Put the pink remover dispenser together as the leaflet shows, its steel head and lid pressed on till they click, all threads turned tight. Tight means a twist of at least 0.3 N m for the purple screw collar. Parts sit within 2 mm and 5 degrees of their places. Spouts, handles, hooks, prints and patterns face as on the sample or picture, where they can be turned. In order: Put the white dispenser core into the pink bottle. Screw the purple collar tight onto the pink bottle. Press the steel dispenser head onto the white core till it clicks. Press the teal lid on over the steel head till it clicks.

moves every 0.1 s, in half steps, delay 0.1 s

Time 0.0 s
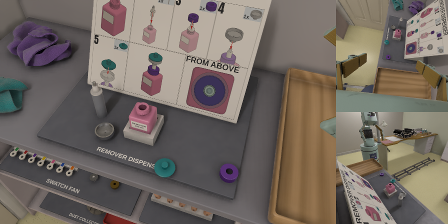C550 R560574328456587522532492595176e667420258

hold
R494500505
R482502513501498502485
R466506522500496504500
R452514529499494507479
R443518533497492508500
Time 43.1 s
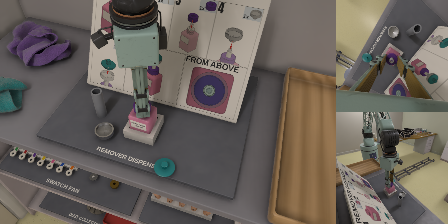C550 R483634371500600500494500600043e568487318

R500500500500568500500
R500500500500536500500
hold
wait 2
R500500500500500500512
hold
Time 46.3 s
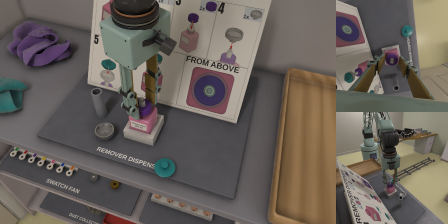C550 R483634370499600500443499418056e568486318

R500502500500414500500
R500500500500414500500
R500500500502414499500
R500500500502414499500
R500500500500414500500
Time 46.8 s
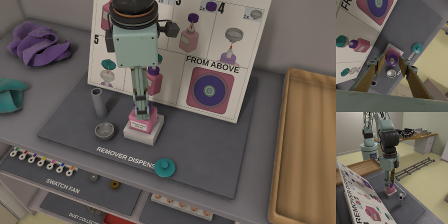C550 R483634370500600500517500401056e568487318

R500500500500414500500
R500500500500414500500
R499500498500414500500
R500500500500414500500
R500500500500414500500
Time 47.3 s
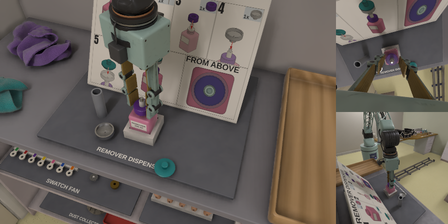C550 R483634370500600500585500448056e568487318

R500500500500414500500
R500500500500414500500
R500500500500414500500
R500500500500414500500
R500500500500414500500
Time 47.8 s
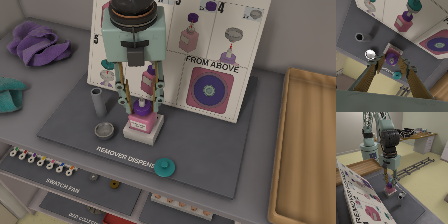C550 R483634370500600500598500522055e568487318

R500500500500414500500
R500500500500416500500
R500500500500438500500
R500500500
R500500500500494500500
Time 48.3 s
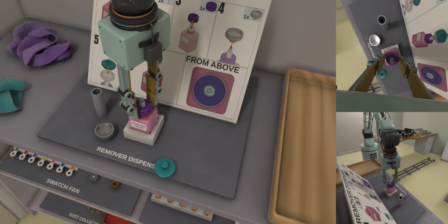C550 R483634370500600500569499573056e568487318

R500500500500500500483
hold
hold
hold
hold
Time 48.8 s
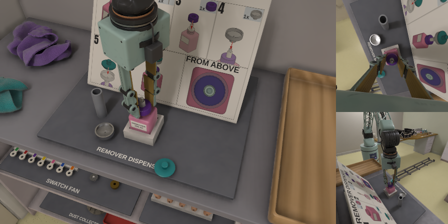C550 R483634370500600500569499573044e568487318

hold
R500500500500502500491
R500500500500526500500
R500500500500558500500
R500500500500580500500
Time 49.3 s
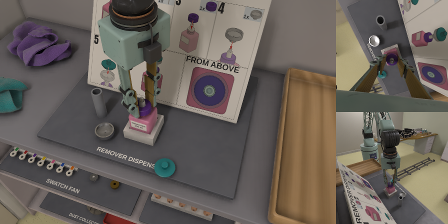C550 R483634370500600500581499558044e568487318

R500500500500586500500
R500500500500588500500
R500500500500588500500
R500500500500586500500
R500500500500586500500
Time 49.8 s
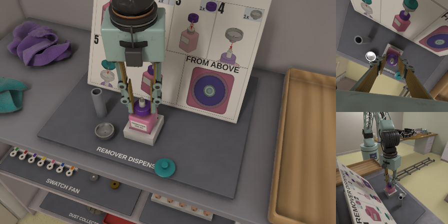C550 R483635370500600500600500492044e568487318

R500500500500586500500
R500500500500586500500
R500500500500588500500
R500500500500588500500
R500500500500586500500
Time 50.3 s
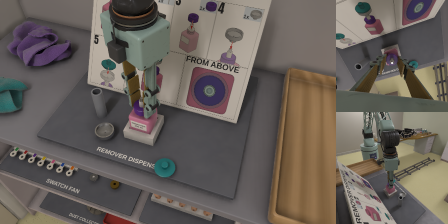C550 R483635370500600500559500420044e568487318

R500500500500586500500
R500500500500586500500
R500500500500588500500
R500500500500588500500
R500500500500586500500
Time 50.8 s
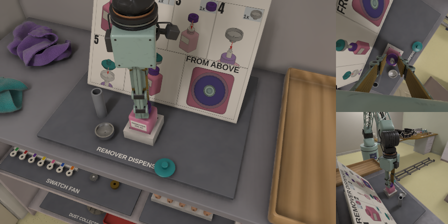C550 R483635370500600500486500401044e568487318

R500500500500586500500
R500500500500586500500
R500500500500586500500
R500500500500586500500
R500500500500588500500
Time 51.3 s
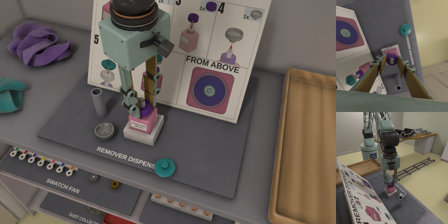C550 R483635370500600500426500433044e568487318

R500500500500588500500
R500500500500588500500
R500500500500592500500
R500500500500596500500
R500500500500596500504
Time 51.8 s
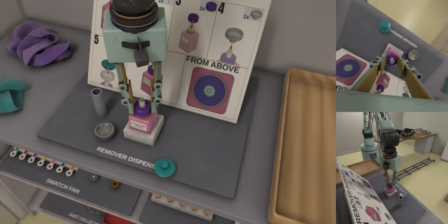C550 R483635370500600500400500506043e568487318

R500500500500600500500
R500500500499600503490
R500500500501598502490
R500500500500596500500
R500500500500596500490
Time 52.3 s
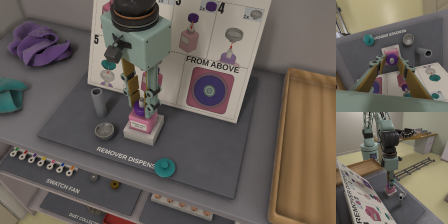C550 R483635370500600500429499570045e568487318

R500500500500596500490
R500502500500598500500
R500502500500598500500
R502502499501588502500
R502502499501554502500
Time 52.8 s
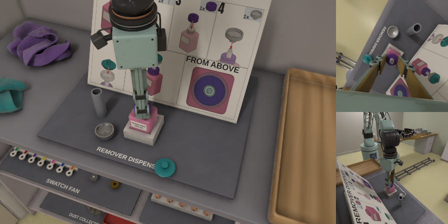C550 R483635370500600500497500600044e568487318

hold
R500500500499510498500
hold
R500500500499510498504
hold
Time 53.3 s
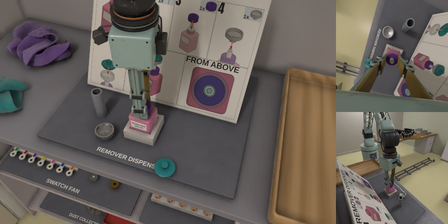C550 R483635370500600501509499600043e568487318

hold
R500500500500510500515
hold
hold
hold
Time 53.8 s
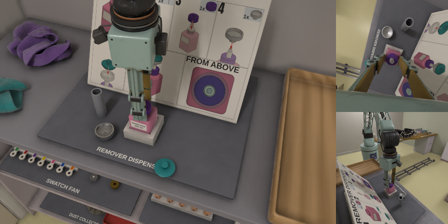C550 R483635370500600501513499599058e568487318

hold
hold
R500488500
R500474500499500503500
R497448499498498510500
R494432496497498517505
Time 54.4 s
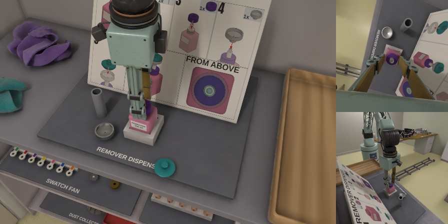C550 R483633370499600501514500599058e569485317

R482436495494496529500
R472456491492496539510
R456498490493496543500
R444528484498498543504
R444554484501498537500
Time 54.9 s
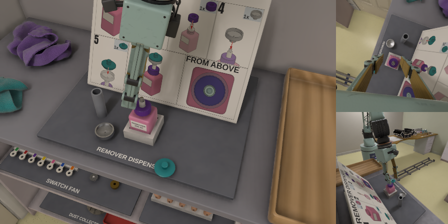C550 R477621369474597496510506599068e580473317

R453562489503500531500
R458560491505500526500
R464556493506502522500
R469550494507502519500
R474544496508502516500
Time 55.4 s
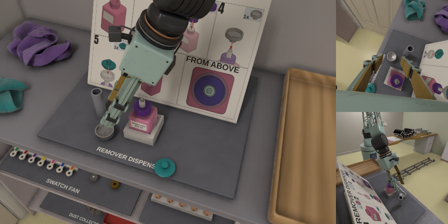C550 R465635365452588499508505600072e576478319

R479540497508502512500
R484534499506502508500
R487530500505502506500
R492518502
R495508498
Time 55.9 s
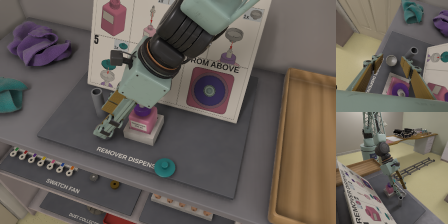C550 R460644365444583505509501600072e571484319

hold
R500502500
hold
hold
hold
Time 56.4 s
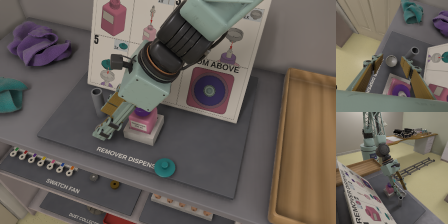C550 R460645365443582505509500600071e571485319

R497506499
R494516501
R487530501
R483538501
R483534501
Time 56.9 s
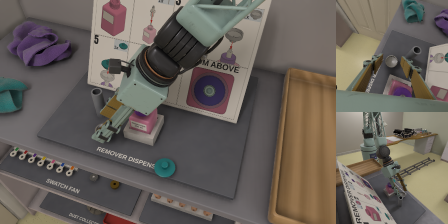C550 R458650365443582505509500600072e569487320

R487526501
R493514503
R495510503
R496506502
hold
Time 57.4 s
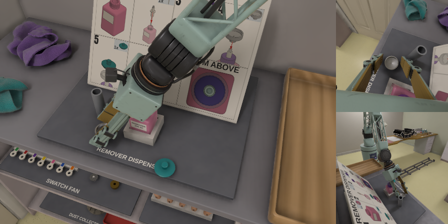C550 R455655365443582505509500600071e565493321

hold
R502500499500500500472
hold
R500500500
hold
hold
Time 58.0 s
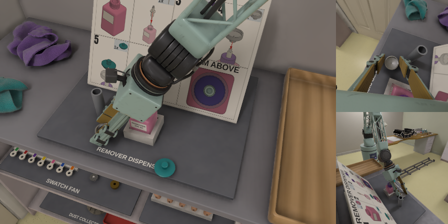C550 R455655365443582505509500600051e565493322

hold
hold
R500500500500500500490
hold
hold
hold
